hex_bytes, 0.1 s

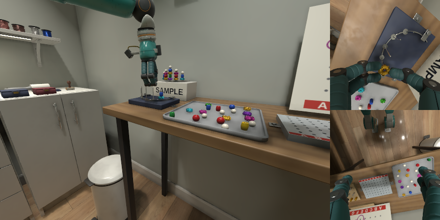R 169 -123 132, 0 100 0, -70 0 71, 126, tips 0 -75 146, 12 74 147, -12 74 147. L -44 41 471, 9 99 13, 14 -14 98, 13, tips 0 16 129, 12 -14 130, -12 -14 130. Base. Camera 923, 0 28 96, 100 0 0

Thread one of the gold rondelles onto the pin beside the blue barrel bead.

80080080080080080000080080080080080080080080080080D7F483F800800800EA2800800800800800800800800800800800800
